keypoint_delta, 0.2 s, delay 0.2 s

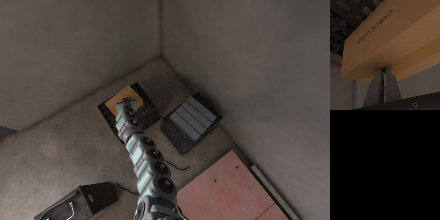R -236 947 443, -14 72 68, -98 0 -20, 6. Base. Head -26 69. Camera 1207, 0 93 36, 100 0 0

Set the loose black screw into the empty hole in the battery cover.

R506474490496500500505500501 B500500500
